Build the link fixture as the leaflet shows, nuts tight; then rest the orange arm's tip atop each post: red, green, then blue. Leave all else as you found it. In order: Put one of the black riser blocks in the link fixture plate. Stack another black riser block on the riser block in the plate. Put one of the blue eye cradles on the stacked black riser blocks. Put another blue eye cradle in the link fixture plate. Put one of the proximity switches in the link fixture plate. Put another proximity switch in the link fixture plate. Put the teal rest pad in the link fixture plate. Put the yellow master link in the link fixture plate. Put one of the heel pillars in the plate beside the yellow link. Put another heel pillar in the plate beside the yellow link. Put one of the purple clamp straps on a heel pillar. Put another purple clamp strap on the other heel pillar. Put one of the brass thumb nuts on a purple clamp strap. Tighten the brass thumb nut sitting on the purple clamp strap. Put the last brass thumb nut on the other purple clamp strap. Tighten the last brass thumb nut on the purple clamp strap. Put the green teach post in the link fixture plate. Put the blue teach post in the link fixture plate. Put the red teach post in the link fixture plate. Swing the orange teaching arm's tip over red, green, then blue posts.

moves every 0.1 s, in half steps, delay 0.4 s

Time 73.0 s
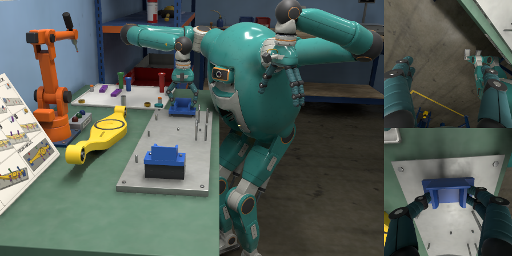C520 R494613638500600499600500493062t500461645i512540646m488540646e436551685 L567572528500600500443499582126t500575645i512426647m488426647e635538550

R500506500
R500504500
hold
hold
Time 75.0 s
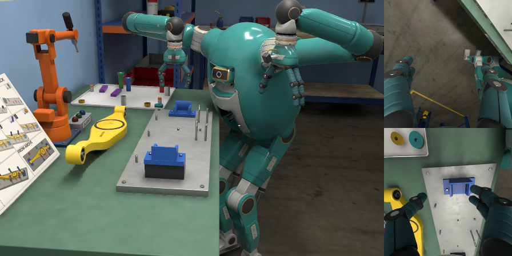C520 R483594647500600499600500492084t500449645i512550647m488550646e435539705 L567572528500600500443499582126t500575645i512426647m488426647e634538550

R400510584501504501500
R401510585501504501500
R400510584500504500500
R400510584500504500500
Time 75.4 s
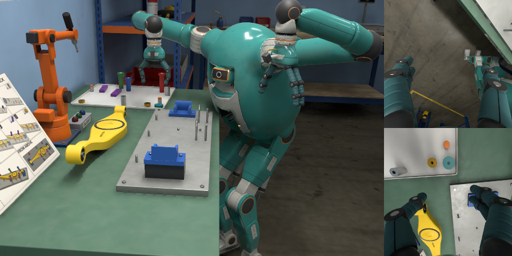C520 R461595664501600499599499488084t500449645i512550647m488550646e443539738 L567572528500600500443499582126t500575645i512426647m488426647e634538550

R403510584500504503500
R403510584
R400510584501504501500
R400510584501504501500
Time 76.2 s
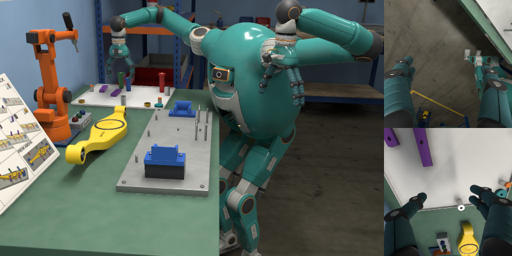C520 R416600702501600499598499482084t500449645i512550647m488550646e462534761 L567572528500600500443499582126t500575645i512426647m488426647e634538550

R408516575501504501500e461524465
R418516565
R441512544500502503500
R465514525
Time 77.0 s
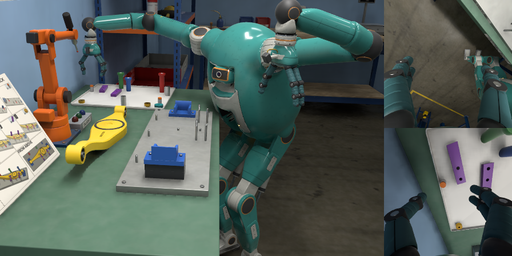C520 R377605737501600499597499477084t500449645i512550647m488550646e450543752 L567572528500600500443499582126t500575645i512426647m488426647e634538550

hold
hold
hold
R499500499
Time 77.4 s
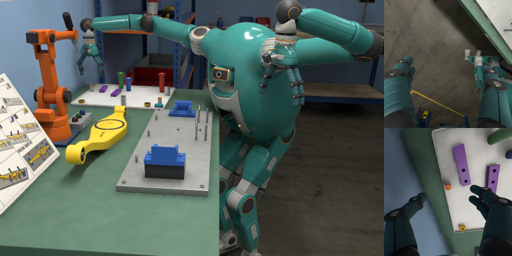C520 R375606738500600500597500477084t500449645i512550647m488550646e449544750 L567572528500600500443499582126t500575645i512426647m488426647e634538550

hold
R500500497
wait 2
R499516499t500507500i500496500m500496500
R497536497t500514500i500488500m500488500
R499556496i500488500m500488500
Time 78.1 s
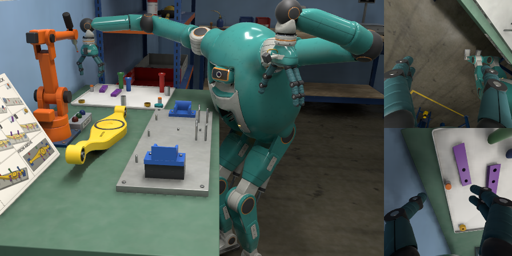C520 R375606738500600500597500477084t500449645i512550647m488550646e449544750 L567572528500600500443499582126t500575645i512426647m488426647e634538550

R499562496t500507500i500488500m500488500
R499552496t500508500i500488500m500488500
R500530500t500511500i500488500m500488500
R500516500t500512500i500488500m500489500
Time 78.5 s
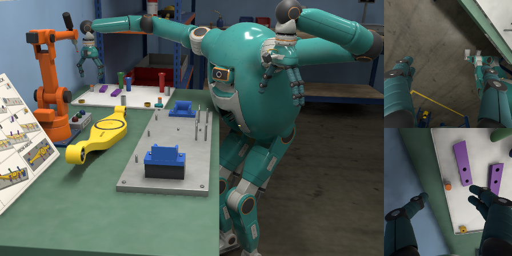C520 R375609737500600500597500477074t500455645i512546647m488546646e448545750 L567572528500600500443499582126t500575645i512426647m488426647e634538550

R500508500t500503499i500497499m500497499
Rt500511497i500490498m500490498
Rt500503500i500498500m500498500
Rt500512497i500491498m500491498
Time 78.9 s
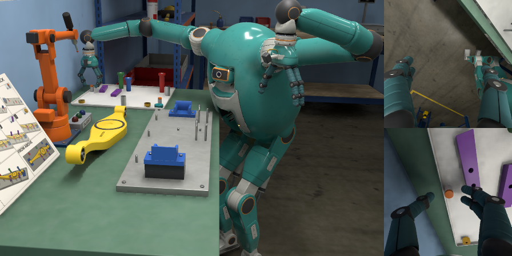C520 R375620737500600500597500476047t500467646i512531647m488531647e447549749 L567572528500600500443499582126t500575645i512426647m488426647e634538550

Rt500498501i500501501m500501501
Rt500501501i500498501m500498501
R500500503t500500502i500498501m500498501
R501502504
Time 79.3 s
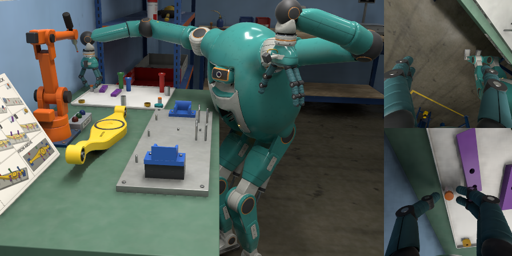C520 R375621737500600500597500477028t500477644i512522646m488522645e447549749 L567572528500600500443499582126t500575645i512426647m488426647e634538550

Rt500504500i500495500m500496500
Rt500504500i500496500m500496500
Rt500504500i500496500m500496500
Rt500504500i500496500m500496500
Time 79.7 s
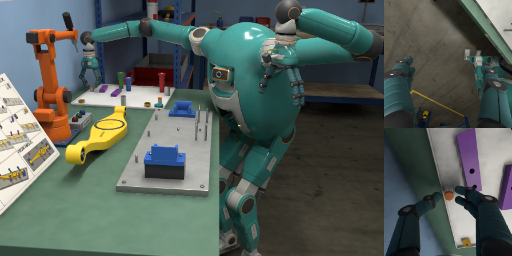C520 R375621737500600500597500477025t500479645i512520646m488520646e447549749 L567572528500600500443499582126t500575645i512426647m488426647e634538550

Rt500504500i500496500m500496500
Rt500504500i500496500m500496500
Rt500502499i500499499m500499499
Rt500506497i500497498m500496498
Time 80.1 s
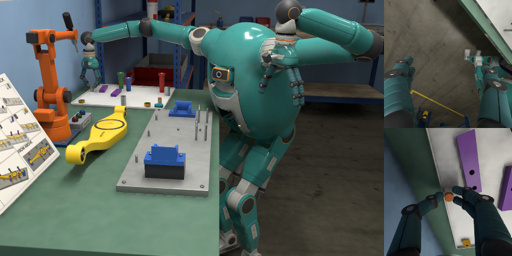C520 R375621737500600500597500477015t500483645i512515646m488516646e447549749 L567572528500600500443499582126t500575645i512426647m488426647e634538550

Rt500510495i500494497m500493497
Rm500492497
Ri500494498m500491497
hold
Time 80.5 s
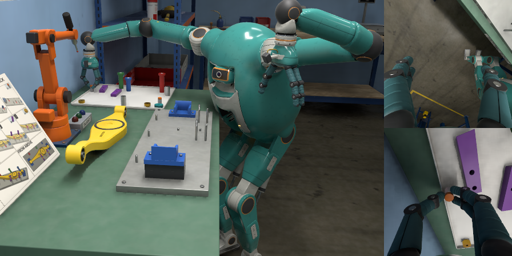C520 R375621737500600500597500477011t500486646i512512646m488514647e447549749 L567572528500600500443499582126t500575645i512426647m488426647e634538550

Rt500508497
hold
hold
R503488497
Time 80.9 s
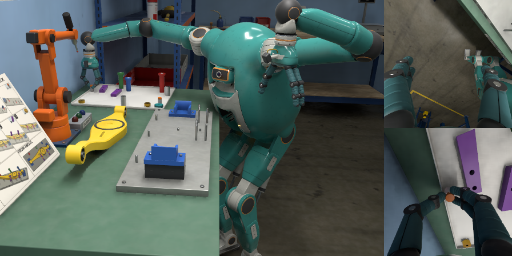C520 R375621737500600500597500477008t500488644i512511645m488514646e447549749 L567572528500600500443499582126t500575645i512426647m488426647e634538550

R510476490500502500500
R526464473500506500500
R546460452500512500500
R566468428500516500500
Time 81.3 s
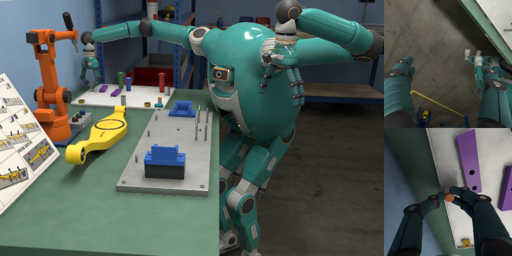C520 R375621737500600500597500477008t500487644i512511645m488513646e447549749 L567572528500600500443499582126t500575645i512426647m488426647e634538550

R582478412500520500500t500509496m500491496
R587482406501522499500t500511496i500493498m500489496
R590482403500522497500t500512494i500492497m500488495
R590484403499522499500t500513494
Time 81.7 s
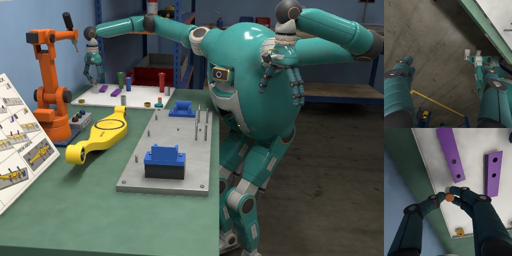C520 R382614729500600500595500470008t500487644i512511645m488513646e451544753 L567572528500600500443500582126t500575645i512426647m488426647e634538550

R590484403499522499500i500491497m500487495
R589484402499522499500
R590484401499522499500e478504476
R590488403500522497500e470506465
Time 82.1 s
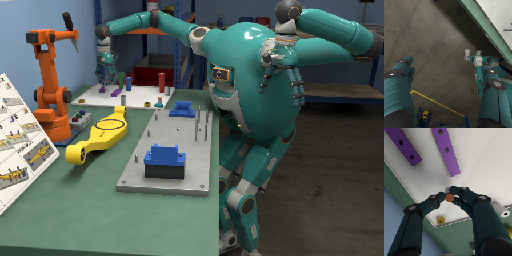C520 R402609708499600500589501455007t500488644i512511646m488513646e456539758 L567572528500600500443500582126t500575645i512426647m488426647e634538550

R589492405500522497500e461512451
R590500403500522500500e455516440
R590504403500522500500t500511495i500493497m500488495
R590506403499522499500t500513495i500492497m500487495
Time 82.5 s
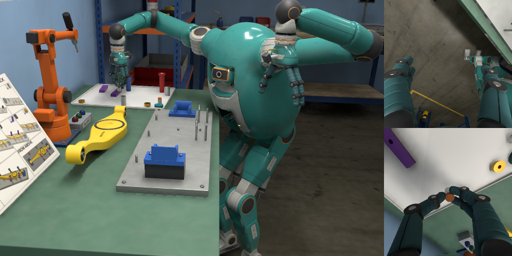C520 R422606687499600500581501441007t500488644i512510646m488513646e454539755 L567572528500600500443500582126t500575645i512426647m488426647e634538550

R590506403499522499500
R589506405500524500500e458520388
R590506403500524500500t500513494e466518373
R590506403499522499500e479516369
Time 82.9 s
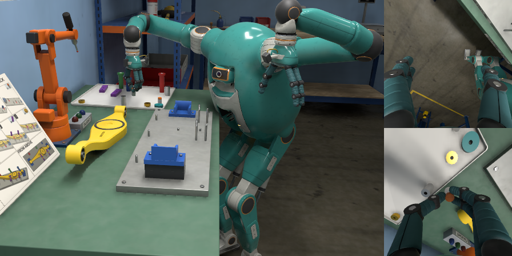C520 R442606665499600500570501429007t500488644i512510646m488513646e444542742 L567572528500600500443500582126t500575645i512426647m488426647e635538550

R590506406499522499500e493516363
R591506405500522500500t500510495i500494497m500488495e506510358
R591508405500522500500t500512495i500492497m500487495e518508362
R590506403497522500500t500510495i500494497m500488495
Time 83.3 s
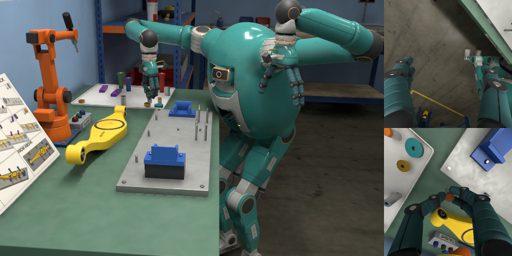C520 R462608644500600501557501418007t500488645i512510646m488513646e435547717 L567572528500600500443500582126t500575645i512426647m488426647e634538550

R591508405497522500500t500512495i500493497m500487495
R590508406499522499500t500513494m500487494
R590506406500522500500i500492497
R583508413499520501500e569500402
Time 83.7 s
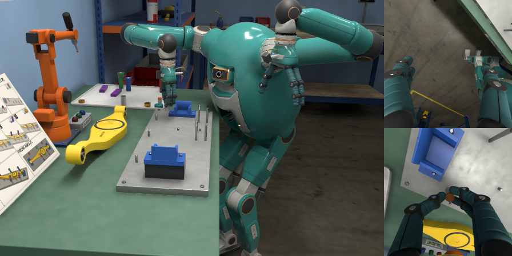C520 R482609622500600501542501409007t500488645i512510646m488513646e436550686 L567572528500600500443500582126t500575645i512426647m488426647e634538550

R572510425497518500500e564498422
R550510448499512499500
R528508471499506499500
R511502488t500511496i500495498m500488496
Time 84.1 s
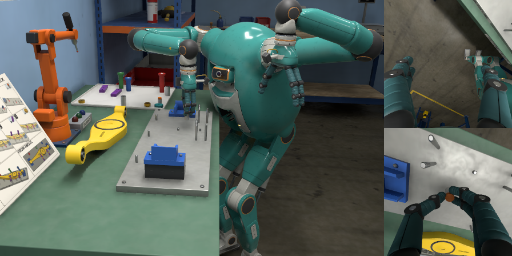C520 R502611602500600501527501404007t500488645i512510646m488513646e448552658 L567572528500600500443500582126t500575645i512426647m488426647e635538550

Rt500508497i500497499m500490497
R500500500m500490496
hold
Ri500496498
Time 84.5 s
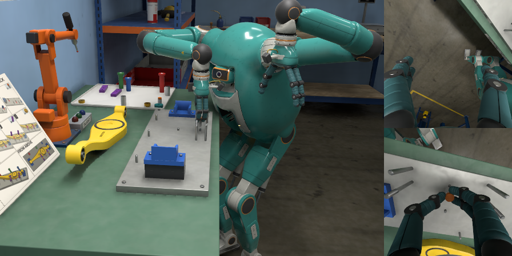C520 R512612592500600501519501402007t500488645i512510646m488513646e459552645 L567572528500600500443500582126t500575645i512426647m488426647e634538550

hold
hold
R500502500497500500500
R501504501496500499500
